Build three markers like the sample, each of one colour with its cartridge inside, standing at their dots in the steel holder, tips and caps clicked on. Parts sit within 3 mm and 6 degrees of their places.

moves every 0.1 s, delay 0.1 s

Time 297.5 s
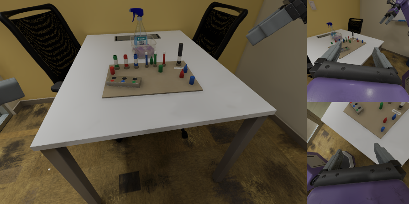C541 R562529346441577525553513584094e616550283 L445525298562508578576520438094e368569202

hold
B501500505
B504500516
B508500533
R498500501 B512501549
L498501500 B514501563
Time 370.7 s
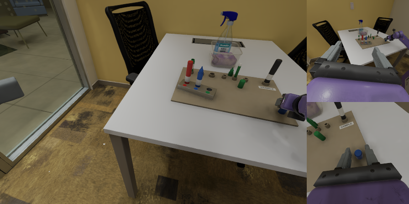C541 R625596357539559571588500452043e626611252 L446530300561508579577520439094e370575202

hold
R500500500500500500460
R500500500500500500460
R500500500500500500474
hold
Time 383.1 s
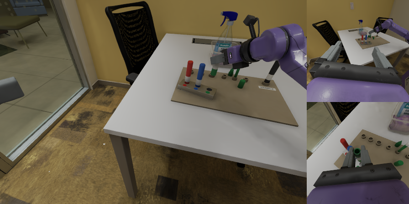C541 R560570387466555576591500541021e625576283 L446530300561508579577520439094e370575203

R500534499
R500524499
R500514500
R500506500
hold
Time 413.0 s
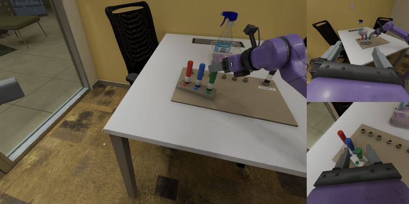C540 R562565379468557576592500539050e624574277 L444526300562508578575520438094e367570203

R512473472
R510477476
R508479480
R507481482499500500500
R507486485
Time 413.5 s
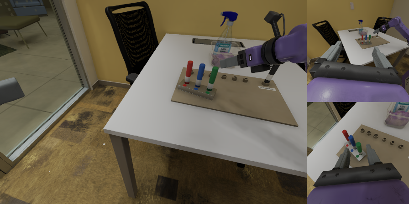C540 R566556370468557576592500539050e625576275 L444526300562508578575520438094e367570204

R505495489
R503502493
hold
R501504498
hold
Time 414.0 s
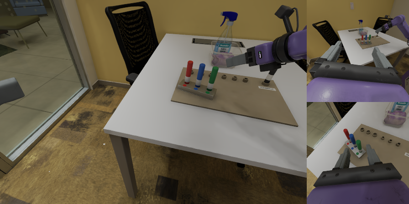C540 R567554365468557576592500539050e625577274 L444526300562508578575520438094e367570204

hold
R500501500
hold
hold
hold
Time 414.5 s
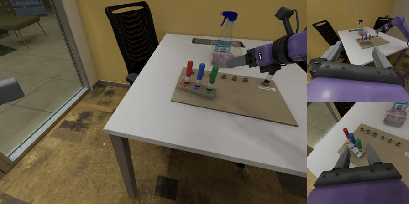C540 R568555365468557576592500539050e625578274 L444526300562508578575520438094e367570204

hold
hold
hold
hold
hold
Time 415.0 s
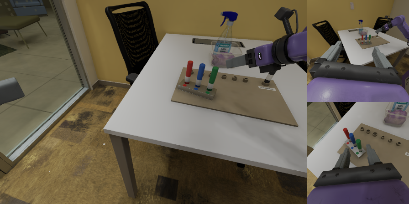C540 R568555365468557576592500539050e625578274 L444526300562508578575520438094e367570204

done
